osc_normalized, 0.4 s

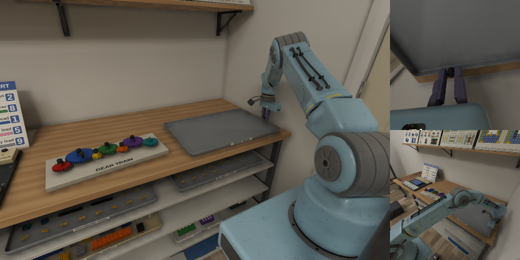R 615 -361 49, 1 0 -100, 100 2 1, 15. Camera -67 413 455, 79 -42 -45, -47 -88 1

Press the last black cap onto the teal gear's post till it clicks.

[0.017, 0.394, 0.247, -0.001, 0.008, -0.126, 1.00]
